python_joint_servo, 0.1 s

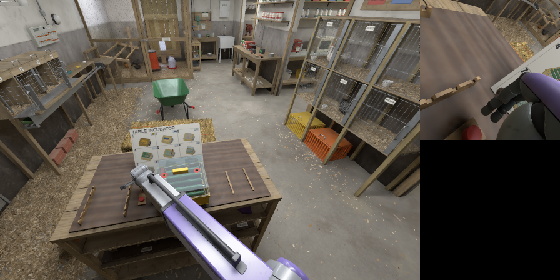R joints -29 83 142 -9 -47 15, 693 345 926, 0 0 -100, 95 31 0, 34, tips 15 23 122, 24 72 123, 6 72 123, -8 32 78, -18 32 70. Torso joints 704. Base. Camera 39 147 1696, 75 -23 -62, -29 -96 0
arm.servo_j([-0.500, 1.448, 0.142, -0.154, -0.817, 0.258])
arm.gripper.move(0.034)
arm.move_thumb(0.015, 0.023, 0.122)
arm.move_index(0.024, 0.072, 0.123)
arm.move_middle(0.006, 0.072, 0.123)
arm.move_ring(-0.008, 0.032, 0.078)
arm.move_little(-0.018, 0.032, 0.070)
torso.move(0.704)
base.move(0.000, 0.000, 0.000)

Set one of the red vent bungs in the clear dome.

arm.servo_j([-0.499, 1.418, 0.145, -0.158, -0.787, 0.264])
arm.gripper.move(0.033)
arm.move_ring(-0.009, 0.031, 0.078)
arm.move_little(-0.018, 0.033, 0.071)
